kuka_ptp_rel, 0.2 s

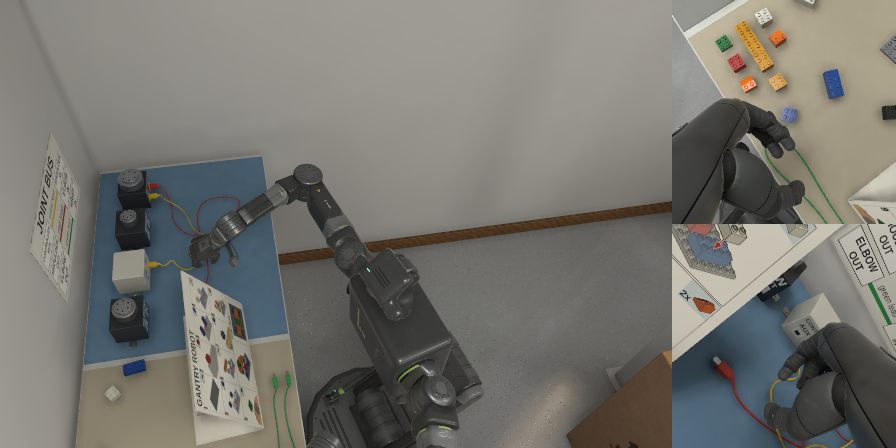R joints 68 90 -56 115 -114 74 -152, 416 -481 146, -6 -22 -97, 99 -9 -4, 15, tips 15 26 124, 15 67 125, 6 44 75, -10 41 66, -22 39 60. L joints 115 64 -87 120 -83 92 -45, 415 221 235, 12 -64 -76, -35 -74 57, 31, tips 15 -24 124, 23 -70 125, 6 -70 125, -10 -41 66, -21 -39 60. Torso joints 277. Base. Camera 483 566 1652, -27 -54 -79, -91 41 3

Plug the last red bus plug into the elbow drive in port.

R: PTP_REL {A1 0.22, A2 -2.25, A3 0.44, A4 0.35, A5 -1.14, A6 1.83, A7 1.31}
R: GRIP(15.3)
L: GRIP(31.3)
SET_base({forward -2.6, left -7.6, turn_left -0.53})
